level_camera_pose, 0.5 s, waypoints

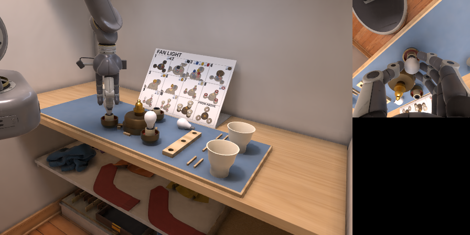R -229 321 912, -1 100 0, -29 0 96, 37, tips 0 -29 175, 30 22 177, 0 30 178, -30 22 177. Base. Camera 440, 2 38 93, 100 -6 0
R443580478499600500471500596037t500500500i500500500m500500500r500500500 B500500500

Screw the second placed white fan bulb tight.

R442580478500600500576500565022t500508498m500491498
